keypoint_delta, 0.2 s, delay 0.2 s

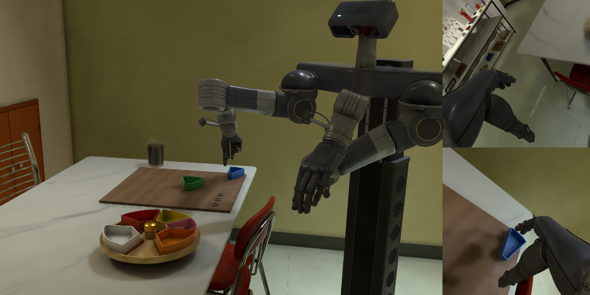R 33 526 1878, 0 100 0, 21 0 98, 96, tips 15 -9 124, 24 103 125, 7 103 125, -10 40 66, -21 39 59. L 215 384 1034, 0 100 0, 71 0 71, 96, tips 15 12 123, 21 -106 124, 4 -106 125, -12 -107 122, -28 -104 102. Base. Camera 627, 0 25 97, 100 -1 0

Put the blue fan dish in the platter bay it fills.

R525527534478501507522500493t500500500i500500500m500500500r500500500l500500500 L500500500 B500500500
